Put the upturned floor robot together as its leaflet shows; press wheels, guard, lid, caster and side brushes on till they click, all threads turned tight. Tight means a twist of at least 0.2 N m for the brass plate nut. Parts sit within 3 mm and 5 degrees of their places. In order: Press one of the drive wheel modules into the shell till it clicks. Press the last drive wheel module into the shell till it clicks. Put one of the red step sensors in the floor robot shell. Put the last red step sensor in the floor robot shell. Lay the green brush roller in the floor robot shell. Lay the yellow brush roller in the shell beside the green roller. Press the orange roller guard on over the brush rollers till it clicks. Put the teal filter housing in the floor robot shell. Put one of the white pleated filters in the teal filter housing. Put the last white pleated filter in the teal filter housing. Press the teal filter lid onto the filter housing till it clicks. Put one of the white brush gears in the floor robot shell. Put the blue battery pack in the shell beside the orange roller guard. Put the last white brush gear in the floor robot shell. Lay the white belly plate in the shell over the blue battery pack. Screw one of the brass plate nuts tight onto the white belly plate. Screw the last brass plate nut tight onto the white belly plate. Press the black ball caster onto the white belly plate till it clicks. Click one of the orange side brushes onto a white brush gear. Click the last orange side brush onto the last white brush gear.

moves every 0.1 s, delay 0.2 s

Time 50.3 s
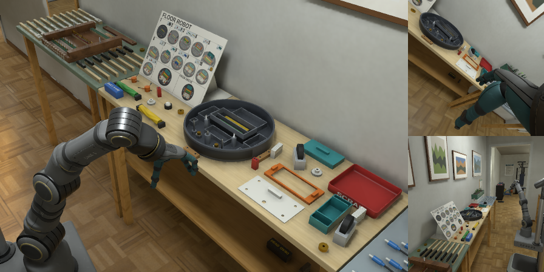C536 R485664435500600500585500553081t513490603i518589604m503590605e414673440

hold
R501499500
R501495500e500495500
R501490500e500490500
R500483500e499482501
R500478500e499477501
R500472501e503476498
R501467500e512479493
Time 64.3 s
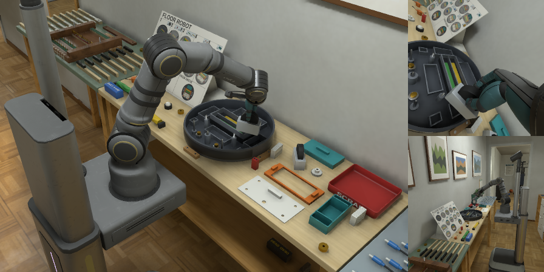C536 R539692545492600504522498598014t513526604i517552605m503552605e480610482

R454500573506458500500
R454501572506459500500
R455505570507460500500
R459511564506464500500
R469520548505473500500
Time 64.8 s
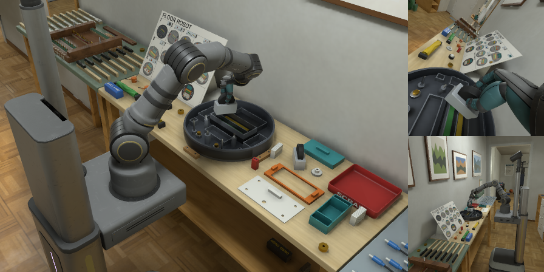C536 R521692574488599505465491593014t512526604i518552606m503552605e492619492

R481526530503483500500
R491524514
R497517505
R499509501501499500500
hold
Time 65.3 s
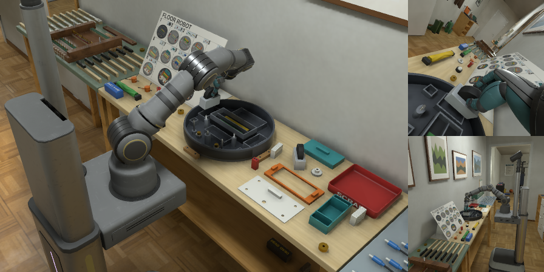C536 R509699592486599506435487575014t512526604i518552606m503552605e499632506

hold
hold
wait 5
R501500499
R502501498500501501500
R503503497501502501500
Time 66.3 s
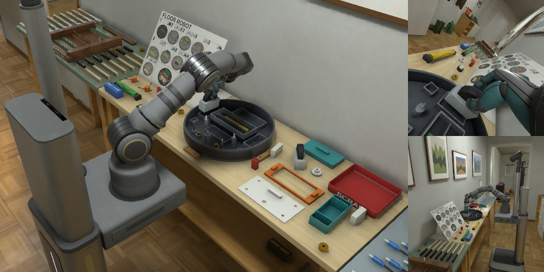C536 R509702593486599506434486574014t512526604i518552606m503552605e500634507

R503505497501502502500t502512497i500492497
R502506497
R501506498
R501506499
hold
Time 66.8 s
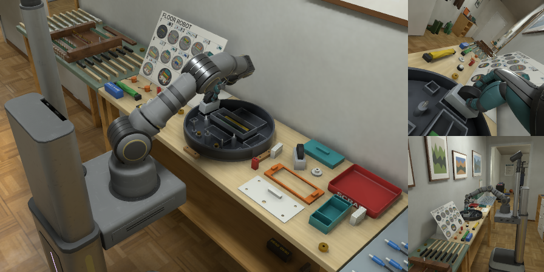C536 R509704592484599507436484575014t512526604i518551605m503552605e501634506

R502502500500501500500
R503500501
hold
R503499499
R502499498499500499500
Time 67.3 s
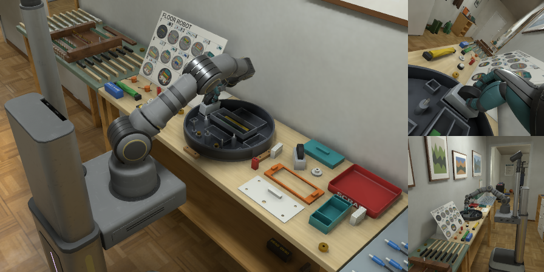C536 R510705592484598507437484576014t512526604i518552605m503552605e501635506

R500500499499500497500
R498500500498500494500
R496501502497500492500
R495501502496500492500
R494502502496500491500
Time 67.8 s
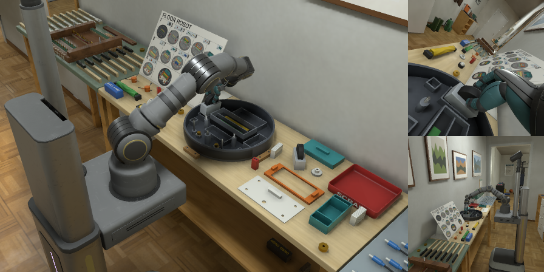C536 R510705592488599506436488576014t512526604i518552605m503552605e501635507

R495502501497500493500
R496504501498500495500
R497504500t503512497
R498505500
hold
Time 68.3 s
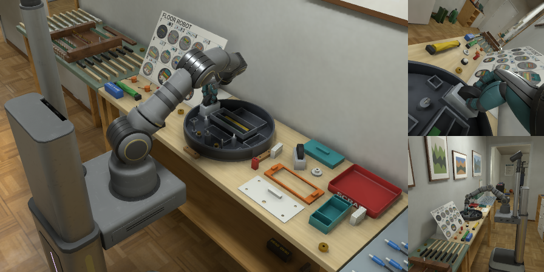C536 R509707592498600502435497576014t512526604i518552605m503552605e497631508

hold
R500501500
hold
hold
R500503500t503520493i499486495m501494498
R500507499t504530486i498479491m501490496
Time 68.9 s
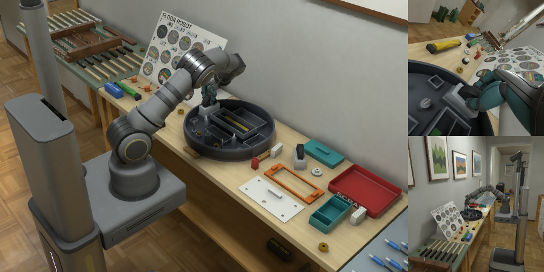C536 R508708593498600501435498576014t513526605i518552605m503552605e497632509

R500509499t505533483i498477489m501489495
R501510499i497477489m500489495
R501508500
R501508500
R501509500m501488495
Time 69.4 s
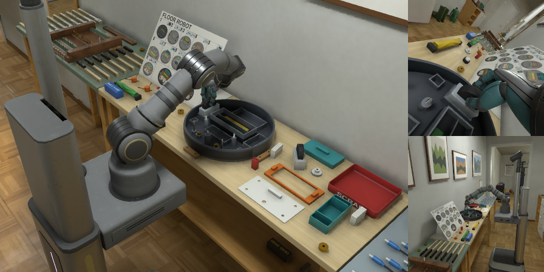C536 R508710593498600501435498576012t513527604i519551605m504552605e498632509

hold
R501508500
R501508500
R501507500
R500506499
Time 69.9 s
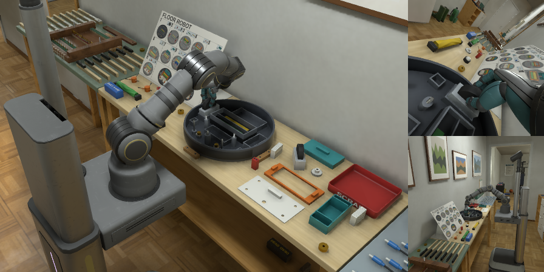C536 R508711593498600502435497576012t513527604i519551605m504552605e498633509

R501506499
hold
hold
hold
R500501500t503525489i498482492m499491496
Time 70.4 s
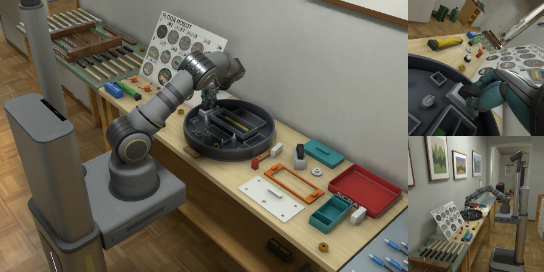C536 R508712593498600502435497576012t513527604i519551605m505552605e498634509

Rt501509497i499494498m500497499
R500502500t500499500i500501500m500501500
Rt500499500
Rt500499500i500502500m501502500
R500500500t500499500i500502500m501503500
R500494499t500495500i500506500m500506500
R501485499t500491500i500508500m499508500
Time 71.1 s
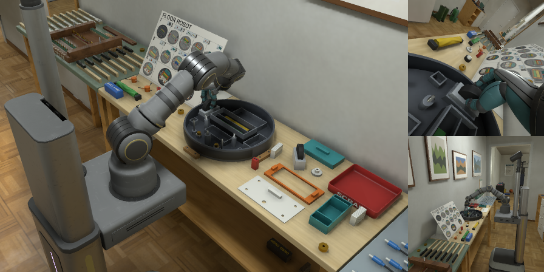C536 R508713593498600501435498576017t513524604i519553605m505554605e498634509

R502470498500501500500m499506500
R506458495500505500500t500496500i499504500
R518455485500516500500
R531459473499528500500
R543473462499539501500
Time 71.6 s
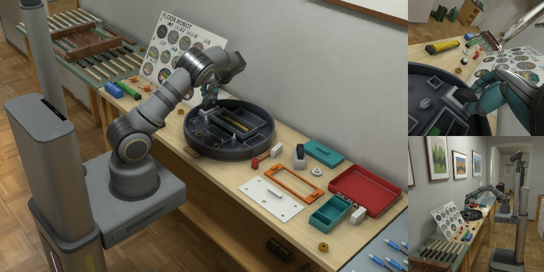C536 R509704592498600501437498578033t513516604i518561605m504562605e497630508

R548485457499544501500
R551494455499547501500
R552498454499547500500
R552499454498547500500
R551499454499547500500
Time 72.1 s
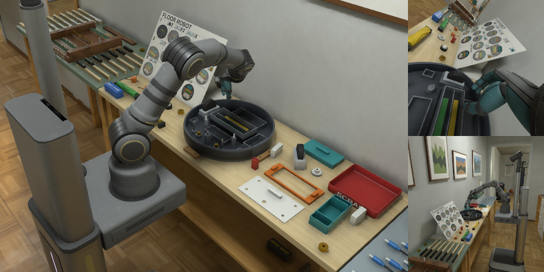C536 R525695578498600501485498599033t513516604i518562605m504562605e490618496

R551499455499547500500
R551499455499547500500
R552500455499547499500
R552499455499547499500
R552499455499547499500
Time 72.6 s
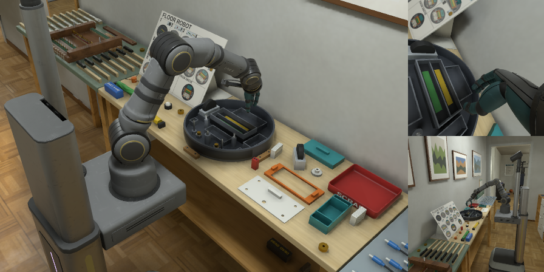C536 R546695560498600501547500588033t513516604i518562605m504562605e483613491

R551499456499547499500
R552500456499547499500
R552500456498547499500
R551501457498546499500
R547503459498544499500
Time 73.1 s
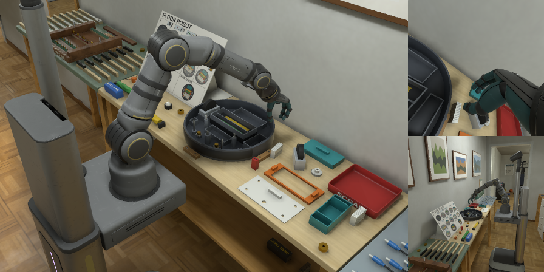C536 R566695543498600501590501543033t513516604i518562605m504562605e480613497

R538509467498535498500
R527515477498525498500
R516517487499514499500
R508514494
hold
